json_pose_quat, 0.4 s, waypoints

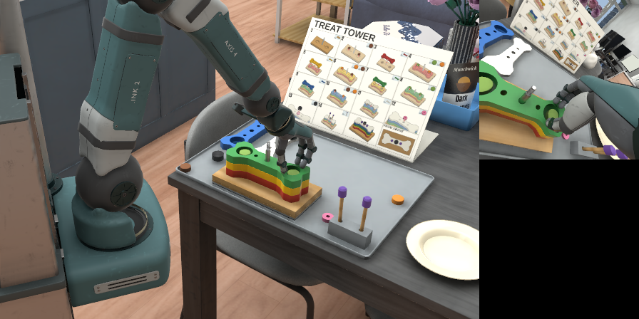R 485 141 106, 0 0 -100, 96 28 0, 33, tips 15 23 124, 24 71 125, 6 71 125. Base. Camera -29 -864 834, 30 79 -54, 94 -35 2
{"arm": {"position": [0.485, 0.141, 0.106], "rotation": [0.002, -0.599, -0.801, 0.001], "gripper": 0.033, "thumb": [0.015, 0.023, 0.124], "index": [0.024, 0.071, 0.125], "middle": [0.006, 0.071, 0.125]}, "base": [0.000, 0.000, 0.000]}

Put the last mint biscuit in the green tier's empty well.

{"arm": {"position": [0.504, 0.139, 0.112], "rotation": [-0.030, -0.603, -0.796, -0.042], "thumb": [0.015, 0.024, 0.124], "index": [0.024, 0.070, 0.125]}}
